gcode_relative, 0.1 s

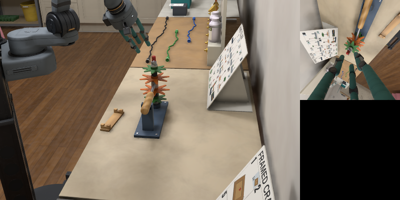R 475 -199 320, 49 28 -83, -72 -41 -56, 40. Base. Camera 43 -1511 792, 29 84 -46, 94 -35 -4

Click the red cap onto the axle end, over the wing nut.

M2
